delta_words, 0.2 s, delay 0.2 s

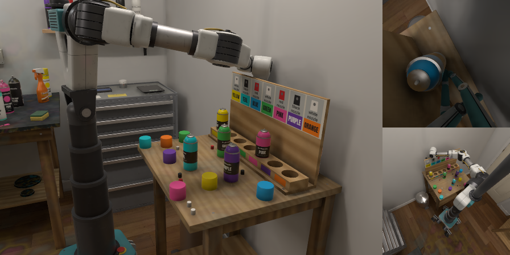R 283 460 1292, -5 99 9, 80 9 -59, 48, tips 0 79 173, -2 9 213, -1 -2 212. Base. Camera 1364, 0 33 94, 100 -1 0

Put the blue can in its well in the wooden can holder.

R left 26 away 63 tipaway 0 close 2t500500500i498497499m501501500 B500500500
